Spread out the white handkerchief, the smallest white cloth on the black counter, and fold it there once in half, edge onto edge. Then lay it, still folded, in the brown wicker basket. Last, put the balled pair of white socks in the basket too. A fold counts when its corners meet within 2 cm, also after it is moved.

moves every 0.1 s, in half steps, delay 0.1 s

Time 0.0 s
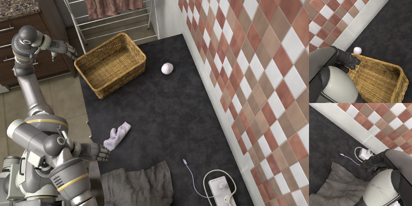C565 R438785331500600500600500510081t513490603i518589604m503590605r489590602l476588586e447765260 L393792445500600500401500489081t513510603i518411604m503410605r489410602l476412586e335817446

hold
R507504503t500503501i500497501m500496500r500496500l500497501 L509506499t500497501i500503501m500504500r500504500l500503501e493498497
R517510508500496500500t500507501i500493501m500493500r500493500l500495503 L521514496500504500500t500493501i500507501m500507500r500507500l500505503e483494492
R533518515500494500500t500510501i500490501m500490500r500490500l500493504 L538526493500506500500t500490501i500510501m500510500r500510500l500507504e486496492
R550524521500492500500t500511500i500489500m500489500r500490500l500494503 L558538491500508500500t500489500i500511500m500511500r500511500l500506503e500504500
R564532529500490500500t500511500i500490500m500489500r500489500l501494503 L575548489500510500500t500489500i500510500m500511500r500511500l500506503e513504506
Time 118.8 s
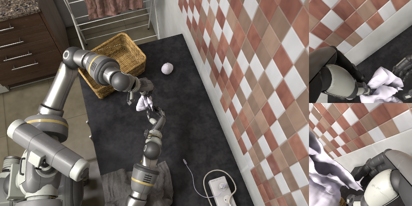C565 R493825393452519585587500549024t513521604i518557605m503558605r489558602l477560592e463839275 L488797399500600500408500460000t512467606i515457606m504459606r489462602l477460592e408778437

hold
hold
hold
hold
hold
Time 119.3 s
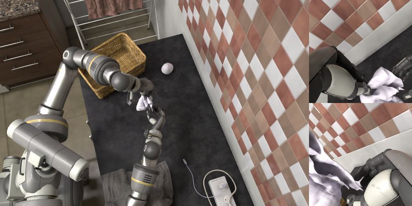C565 R493825393452519585587500549024t513521604i518557605m503558605r489558602l477560592e463839275 L488797399500600500408500460000t512467606i515457606m504459606r489462602l477460592e408778437

hold
Rt500503500i500497500m500496500r500496500l500497500
Rt500504500i500495500m500495500r500494500l500495500
Rt500504500m500495500r500494500l500495500
Rt500504500i500495500m500495500r500494500l500495500
Rt500503500i500495500m500495500r500494500l500495500
Rt500503500i500495500m500495500r500494500l500495500
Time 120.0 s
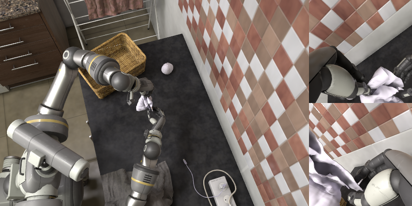C565 R493825393452519585587500549013t513526604i518551605m503551605r489551603l477554592e463839275 L488797399500600500408500460000t512467606i515457606m504459606r489462602l477460592e408778437

Rt500504500i500495500m500495500r500494500l500495500
Ri500495500m500495500r500494500l500494500
Rt500504500i500495500m500495500l500494500
Rt500504500i500495500m500496500
Rt499504500
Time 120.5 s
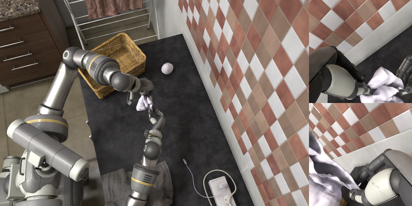C565 R493825393452519585587500549001t513531604i518544606m503544606r489542603l476545592e463839275 L488797399500600500408500460000t512467606i515457606m504459606r489462602l477460592e408778437

Rt499504500i500495498m500495499r500496499l501496500
Rt500505500m500495500
Rt500506500
Rt500507499r500499500
Rt500503499l500499500
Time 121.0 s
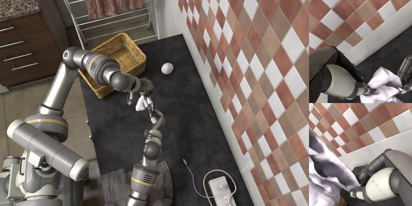C565 R493825393452519585587500549000t512532606i519542605m503540607r489538602l477541592e463839275 L488797399500600500408500460000t512467606i515457606m504459606r489462602l477460592e408778437

Ri499496499
hold
hold
Rt501512497i499498499m501497498
Rt502519494i499494498m501495497
Rt503524491i499491496m501494496
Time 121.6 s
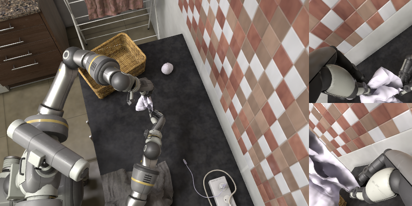C565 R493825393452519585587500549000t512532606i518541605m503539606r489538602l477540592e463839275 L488797399500600500408500460000t512467606i515457606m504459606r489462602l477460592e408778437

hold
hold
hold
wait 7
R501498502
hold
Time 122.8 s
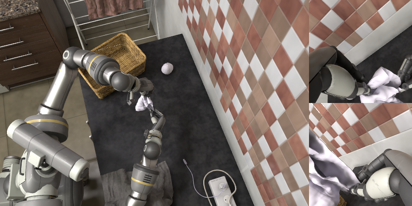C565 R493825393452519585587500549000t513537605i520543606m503538605r489538602l477540592e463839275 L488797399500600500408500460000t512467606i515457606m504459606r489462602l477460592e408778437

hold
hold
hold
R498502497499500498500 L500504500500506500500
R498504492495500496500 L499508498501512497500
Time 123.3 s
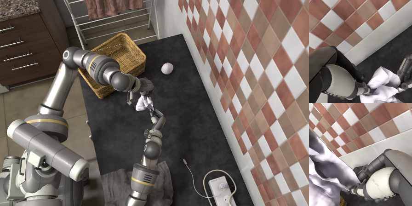C565 R493824394452519585587500549000t513537605i520543606m503538605r489538602l477540592e463839275 L488797399500600500408500460000t512467606i515457606m504459606r489462602l477460592e408778437

R495506489490500495500 L496514498501520497500
R493508485486502492500 L493518497501526497500
R493510481483502492500 L493522497499532498500
R494510478483502492500 L492524495499534498500
R492510479483502492500 L492524495501536497500
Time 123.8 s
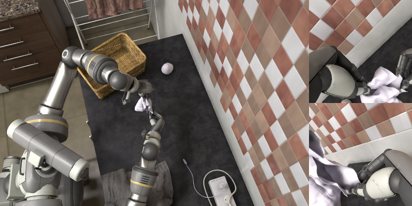C565 R492826390454530583588500548000t513537605i520544606m503538606r489538602l477540592e464835271 L487801398502600500402502479000t512467606i515457606m504459606r489462602l477460592e405783441

R492510479482502490500 L491526496501536497500
R492510479482502490500 L492526498498536497500
R493508481482502490500 L492526495498536497500
R493510481479502489500 L492526495501536497500
R492508479477502489500 L492528495501536497500
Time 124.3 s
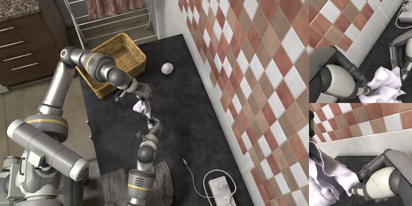C565 R490830384459547578589500546000t513537605i520544606m503538606r489538602l477540592e465829266 L485808397504600499401505513000t511467606i515457606m504459606r489462602l477460592e400790446

R492506479475504490500 L491528496498536497500
R490506480474504488500 L491530496498536497500
R490506483473504486500e502456496 L491530496498536497500
R491506482471504487500e502454499 L492532495498536497500
R491504482471504487500e501456502 L491530496498536497500
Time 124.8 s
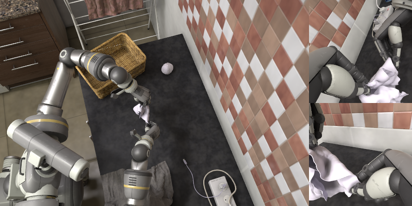C565 R488832379467566567590500544000t513537605i520544606m503538605r489538602l477540592e465820263 L483815396507600497410507542000t511467606i515457606m504459606r489462602l477460592e397796449

R491504482471504487500 L490530495496536498500
R490504483471506487500 L490532495496536498500
R488504484468506487500 L491534496498536497500
R487504487468506487500 L491534496498536497500
R488504488468506487500 L490534495496536498500
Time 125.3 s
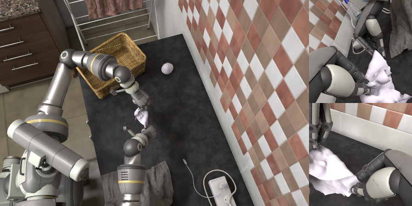C565 R485834373481587545592501539000t513538605i520544606m503537605r489538602l477540592e465808265 L480824394508599491431512572000t511467606i515457605m504458606r489462602l477460592e396802451

R488504491468506489500 L490536495496536498500
R489502493468508489500 L491536496496536498500
R489502493467508488500 L491536496497536499500e513520499
R489504493467508488500 L490536495497536499500
R490504495469508491500 L491534494499532498500
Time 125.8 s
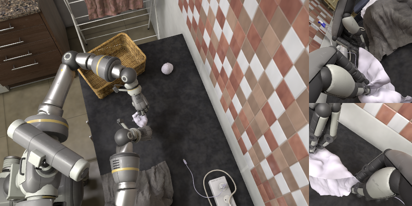C565 R483835369493598518595501532000t513538604i521544606m503537605r489538602l477540592e464797274 L478834393506599486459515590000t511467606i516457605m504458606r489462602l477460592e398806451

R491502496473506491500 L492528495499528498500
R493502497480504494500 L495520496497522499500
R496502498485504495500 L496514498497514499500
hold
hold
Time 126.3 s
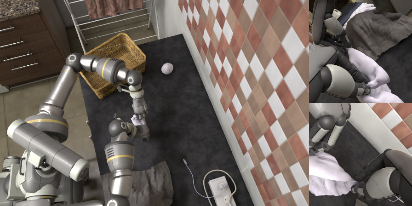C565 R481836367501600496596500527000t513539604i521545606m503536604r489538602l477540592e462791283 L476840392503598483481518597000t511467606i516457605m504458606r489462602l477460592e401808450

R499500498
hold
hold
hold
hold
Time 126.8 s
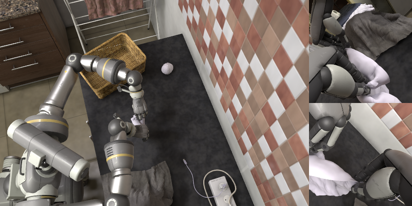C565 R481836367501600495596500527000t513539604i521545606m503536604r489538602l477540592e462791283 L476841392503598483481518597000t511467606i516457605m504458606r489462602l477460592e401809450

hold
hold
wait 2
R498502501 L499504498502504503500
R497504502497500499500 L499510498504508510500
R496510500494500499500 L498516497503514517500
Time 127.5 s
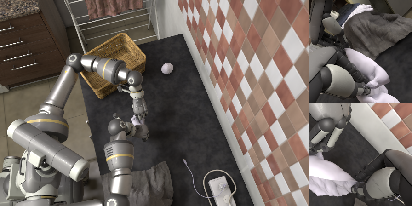C565 R480836367502600495596500527000t513539604i521545606m503536604r489538602l477540592e462791283 L475841392501599484483516597000t511467606i516457605m504458606r489462602l477460592e401808450

R494512501494500499500 L498522497505518523500
R491514501494500499500 L497526495507520526500
R491514501494500499500 L497528495508520528500
R494514501493500497500 L500528496507520526500
R501518502493500497500 L507530496507520526500
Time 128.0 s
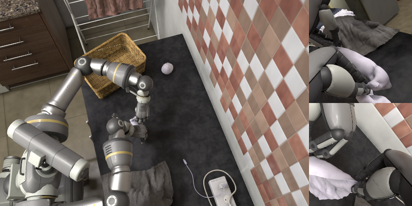C565 R479840368503599490596500527000t514539604i521545606m503536604r489538602l477540592e462791286 L474847391476597491497509600000t511467606i516457605m504458606r489462602l477460592e412808445

R518522503 L521532496510516520500
R537528503498500501500 L537532499511510510500
R547528504 L546532502509504504500
R551530506 L550530505506502499500
R554528507 L553528505504500491500
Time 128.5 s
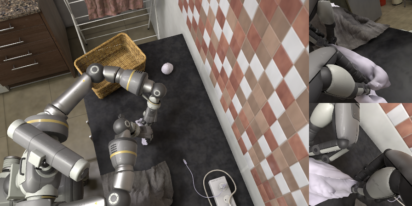C565 R487846368503599487596500527000t513539604i521545606m503536604r489538602l477540592e462795288 L482856391464593501506501600000t511467606i516457605m504458606r489462602l477460592e427809435

R554528504 L553526505502496485500
R553528505 L551524506500492481500
R550528505 L549524507501490478500
R545528505 L544524506500490477500
R540526504 L538520505500488477500
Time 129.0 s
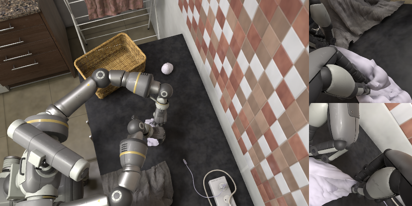C565 R501854370503599487596500527000t513539604i521545606m503536604r489538602l477540592e463801290 L496863393479598501501499600000t511467606i516457605m504458606r489462602l477460592e433811430

R530520503 L529514506500488481500
R522512501 L518510503499492487500
R512506500e501514502 L510506501500496493500
R503502501
hold
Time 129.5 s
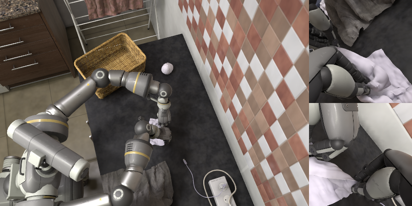C565 R507858370503599487596500527000t513540604i521545606m503536604r489538602l477540592e464805292 L502866393491600500494500600000t511467606i516457605m504458606r489462602l477460592e432813431

hold
hold
R497506502503500498500 L498502504504500500500
R491510508506500494500 L495502508512500497500e496498505
R484516512509500492500 L494504513521500496500
R478520514514500489500 L492506517527502495500
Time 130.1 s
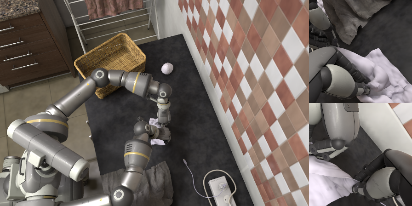C565 R506859371506599489596498527000t513540604i521545606m503536604r489538602l477540592e464806292 L501866394492600504494496600000t511467606i516457605m504458606r489462602l477460592e431813431

R473526514518500487500 L490510518527502495500
R468528513517502485500 L487512517525504494500
R464528510514504484500 L487518513520504495500
R468528505511504484500 L488520507514504496500
R475532497508504486500 L492522498503504498500
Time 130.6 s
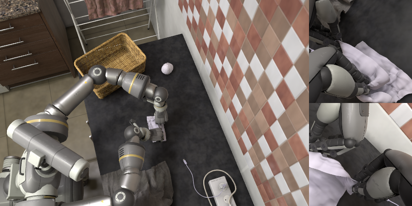C565 R499866375518598502595482524000t513540604i521544606m503536604r489538602l477540592e465810290 L499870400497596527495473596000t511467606i516457605m504458606r489462602l477460592e429809433

R478534490506506487500 L496524493494502499500
R483530487503506489500 L498522492487502498500
R487526489501504490500 L500518493481504500500
R488522491500502493500 L501516494476502499500
R490520492501502494500 L500518496474502500500
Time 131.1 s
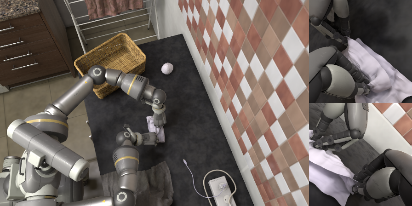C565 R494874373530595506593470519000t513540604i521544606m503536604r489538602l477540592e465815290 L498875398499598521498479598000t511467606i516457605m504458606r489462602l477460592e428812434

R494516494501502494500 L499514498477502500500
R495510496 L501508497484502501500
R496506498 L502502499493500500500
R499502498 L500500500
L500500500
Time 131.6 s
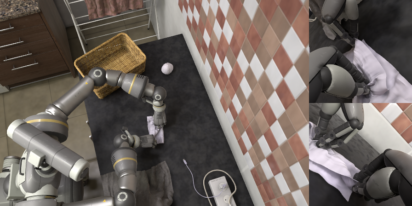C565 R492877372533594506592466518000t513540604i521544606m503536604r489538602l477540592e465818290 L498878397500600504499496600000t511467606i516457605m504458606r489462602l477460592e427817435

hold
hold
R499500503 L500500496496502500500
L499500491493502500500
R498502504 L500502488490502499500
L500502488488502500500
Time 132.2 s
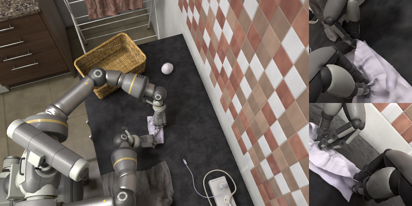C565 R492877372533594506592466518000t513540604i521544606m503536604r489538602l477540592e465818290 L498878396500600501499499600000t511467606i516457605m504458606r489462602l477460592e427818435

R499500503 L500502488489502502500
R499500503 L499500491493500500500
hold
L500500500
hold
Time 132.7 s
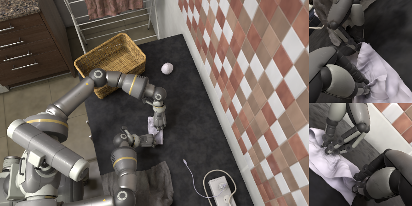C565 R491878373533594506592466518000t513540604i521544606m503536604r489538602l477540592e465818291 L498878393500600493500507600000t511467606i516457605m504458606r489462602l477460592e427820435

L499500498498502501500
L500500500
L500500500500500500500
Lr500499500
R500502500 L500498500t503486495i502505498m499499499r499494501l498496500
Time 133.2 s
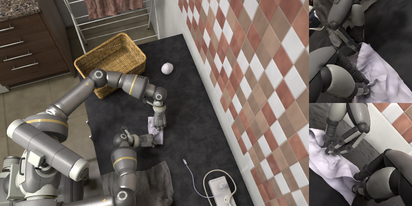C565 R491878373533594506593466518000t513540604i521544606m503536604r489538602l477540592e465818291 L498878393500600493501507600000t511467606i516457605m504458606r489462602l477460592e427820435

R500504500 L500496500t502504499i502491501m499487500r498483502l497484501
R498506501 L500492500t502516499i502482501m499480501r500478502l499479500
R497504499 L499488503497500499500t501520499i500481500m500484500r501484500
R497504499 L499482503494500499500i500486499m500489500l501491499
R500506500 L498480504491500501500t500507500r501494499l501494499
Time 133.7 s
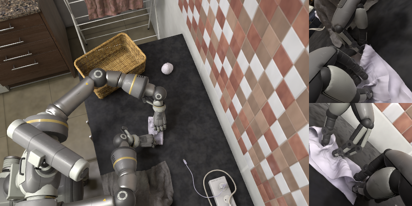C565 R491879373533594506593466518000t513540604i521544606m503536604r489538602l477540592e465818291 L498877393500600492501508600024t513478605i518443606m503441606r489442604l475441593e427819435

R500506500 L490482504488500500500i500498499
R500504500 L483488506486500499500
L480494505487500501500
R500506500 L483500503489500502500
L492500502
